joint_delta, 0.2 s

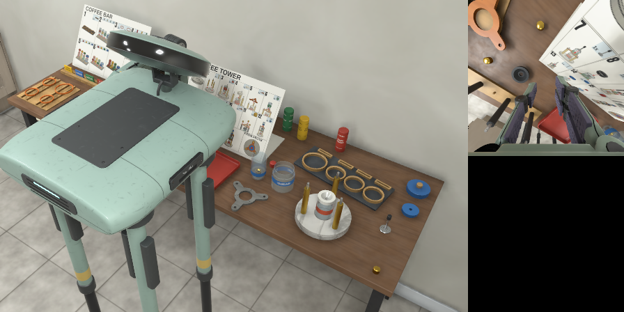R joints -94 99 79 101 -102 -99 134, 588 334 154, -1 -2 -100, 61 -79 1, 34. Torso joints 606. Base. Camera -608 -697 1253, 63 40 -66, 55 -83 2

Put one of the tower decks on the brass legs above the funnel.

R520490525391537502606500
